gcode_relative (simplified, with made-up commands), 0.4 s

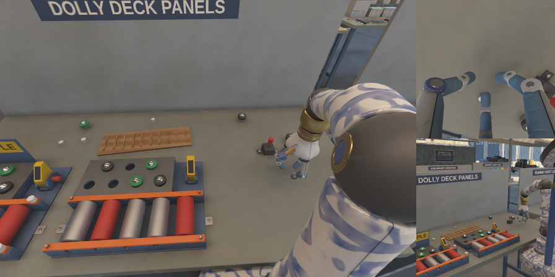R 403 -144 910, 0 2 -100, 100 0 0, 35, tips 0 -27 146, 22 12 146, -21 13 146. Base. Camera 22 147 1418, 73 -3 -69, -5 -100 0

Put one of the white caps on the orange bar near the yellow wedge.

G91 G1 X21.7 Y-55.9 Z-10.7 A0.3 B0.6 C0.0 S35.9
M100 (thumb) 0.0 -0.3 1.1
M100 (index) 3.8 2.0 1.7
M100 (middle) -3.8 2.2 1.8
